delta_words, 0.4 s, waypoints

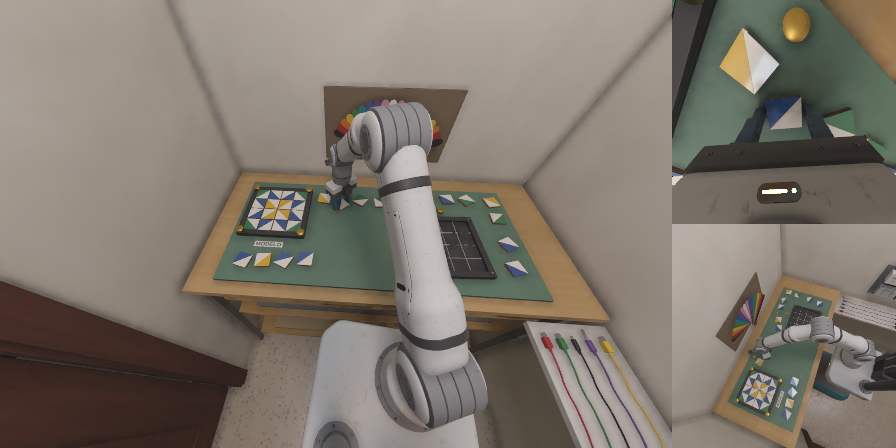R 20 648 619, 0 100 -1, 80 0 60, 58. Base. Camera 672, 0 78 62, 100 0 0

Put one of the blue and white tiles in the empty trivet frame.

R down 2 tipaway 0 close 40 B500500500
